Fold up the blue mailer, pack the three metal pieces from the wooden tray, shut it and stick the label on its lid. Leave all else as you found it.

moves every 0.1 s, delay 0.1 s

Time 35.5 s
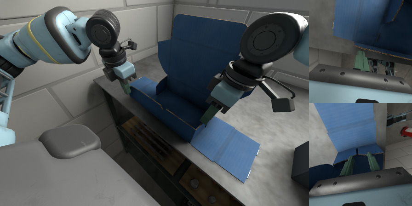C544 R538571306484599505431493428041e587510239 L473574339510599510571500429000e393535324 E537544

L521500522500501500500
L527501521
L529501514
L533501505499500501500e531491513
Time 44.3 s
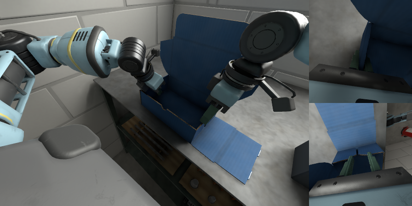C544 R538570306485599506431493428042e587509239 L503582351536587535569500428010e406534332 E537544

L500517502
L500519502
L500519502
hold
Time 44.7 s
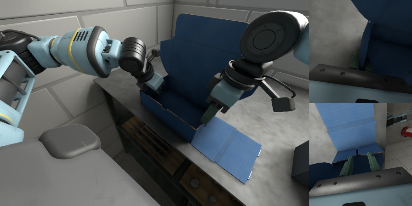C544 R538570306485599506431494428042e587509239 L503582350535587534569500428010e406534332 E537544

hold
L501519502
hold
hold
L501522503
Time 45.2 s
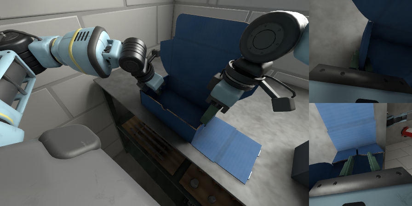C544 R538570306485599506431494428042e587509239 L503583350535587534569500428010e407534332 E537544

L501524503
hold
hold
L501515503502500498490
L501506503
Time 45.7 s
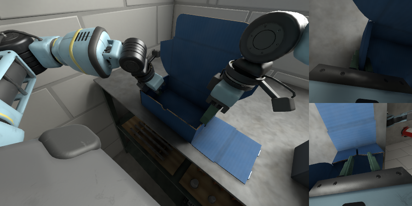C544 R539570306485599506431494428042e587509239 L503583351535588534569500428010e407534332 E537544

L501498503
L502490502
L502489502
hold
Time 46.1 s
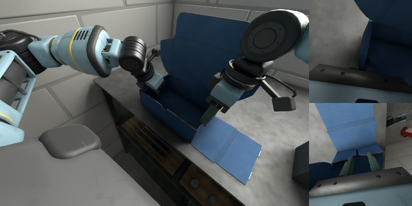C544 R538570306485599505431493428042e587509238 L502582350534588534570501428009e407534332 E537544

hold
L501498501500501496500
hold
L501498501
L500500500500500500500
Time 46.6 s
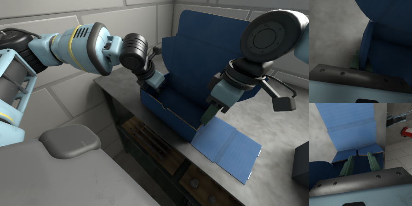C544 R538570306485599505431493428042e587509238 L503580350533588535570503428009e407533332 E537544

hold
L500502500
hold
hold
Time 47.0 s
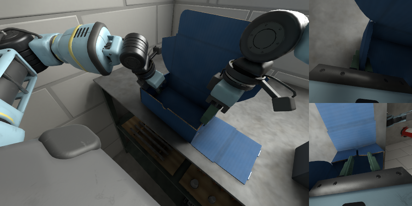C544 R538570306485599505431493428042e587509238 L503580350532588535569503428009e408533332 E537544

hold
L500500500500500499510
L500500500500500499505
hold
L500501501
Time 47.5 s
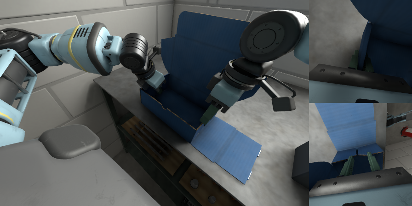C544 R538570306485599505431493428042e587509239 L503580350533588535569503428014e407533332 E537544

hold
hold
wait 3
L501499501500500497500
hold
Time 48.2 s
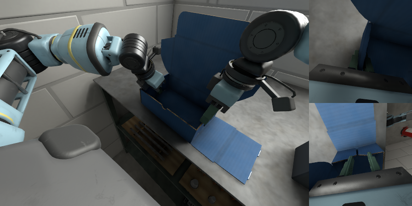C544 R538570306485599505431493428042e587509239 L503580350535587535569501428014e407534332 E537544

hold
hold
L500500500500500500497
L500500500500500500496
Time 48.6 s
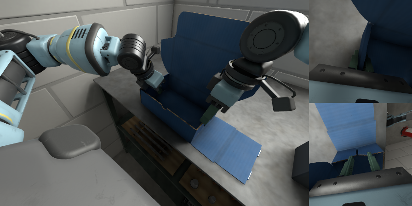C544 R538570306485599505431493428042e587509239 L503580350536587535569501428011e406534331 E537544

hold
L500501500500500500497
hold
L501500500
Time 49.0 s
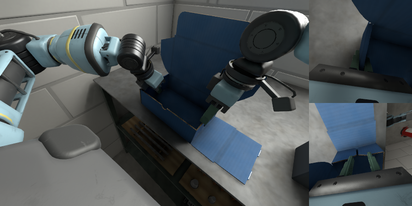C544 R538570306485599505431493428042e587509238 L503580350536587535569501428009e406534331 E537544

L501502500
L501505500
L501509501
L501511500500500500500
L500514500
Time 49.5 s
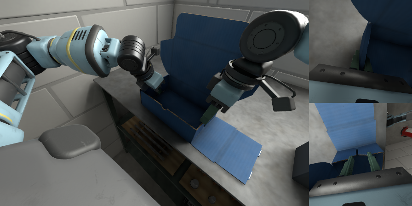C544 R538570306485599505431493428041e587509239 L503581351537586535569500428009e406535331 E537544

L500518500
L500522500
L500526500
L500527500
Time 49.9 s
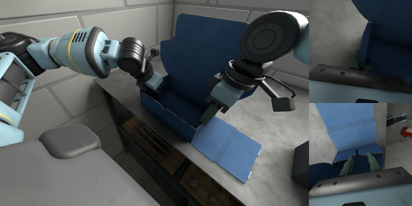C544 R538570306485599506431493428041e587509239 L503582351537586535569500428009e406536332 E537544

hold
hold
hold
R500507500497499501503 L501517501500499500506
R500506500496499503500 L501508501
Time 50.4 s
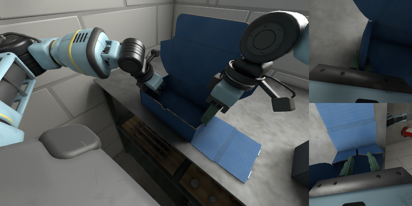C544 R539570306485599505431493428042e587509239 L503583351536587534569500427009e406536332 E537544

R499506500496500503500 L502500502501500500500
R500505500497500503500 L502493503
L502493503
R500506500
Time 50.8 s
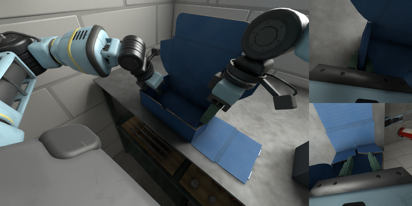C544 R538570306482598502431489428044e587510239 L503581350536587533569500427015e406535331 E537544

hold
hold
hold
hold
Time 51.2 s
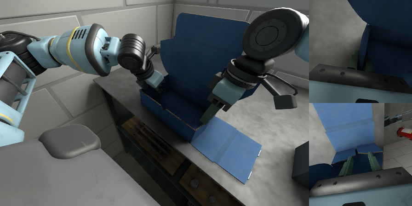C544 R538570306481598502431488428044e587510239 L503580351536587535569500427015e406535331 E537544

L500503501500500500497
L500505501e500497499
L500509501500500500497
L500510501
L500512500499500501497
